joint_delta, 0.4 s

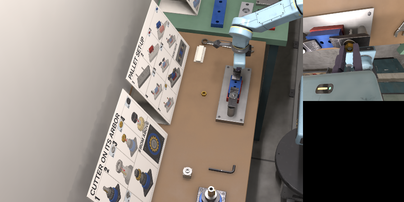R joints -16 11 -7 112 -17 67 164, 461 67 114, 0 0 -100, 10 -99 0, 18. Torso joints 445. Base. Camera 419 1350 1617, 19 -56 -81, -97 -22 -7

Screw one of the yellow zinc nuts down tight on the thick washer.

R524504521493494504317511 B500500500
